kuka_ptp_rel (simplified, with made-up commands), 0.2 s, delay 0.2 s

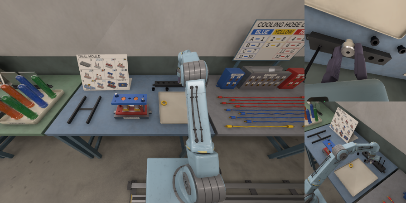R joints -5 48 -18 63 -10 84 -68, 700 -36 126, 1 0 -100, -54 84 0, 25. Torso joints 430. Base. Head 0 47. Camera 20 184 617, 68 0 -73, 0 -100 0

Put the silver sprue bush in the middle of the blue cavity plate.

PTP_REL {A1 -5.26, A2 -4.83, A3 0.36, A4 5.64, A5 -0.90, A6 -1.39, A7 3.72}
GRIP(0.2)
